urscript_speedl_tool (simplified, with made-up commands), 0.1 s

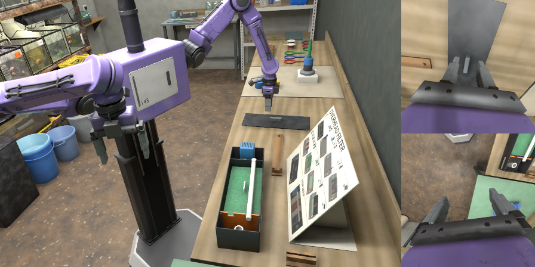R -230 412 586, 0 100 0, 100 0 9, 94. L 277 702 1321, -1 100 -1, 31 1 95, 41. Base. Camera 791, -5 53 85, 100 10 0

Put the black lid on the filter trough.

right: speedl(in_tool([0.000, 0.000, 0.000, 0.00, 0.00, 0.00]), a=5)
right: rq_move(0)
left: speedl(in_tool([0.006, 0.003, -0.002, 0.00, 0.00, 0.00]), a=5)
left: rq_move(143)
set_base([0.000, 0.000, 0.00])
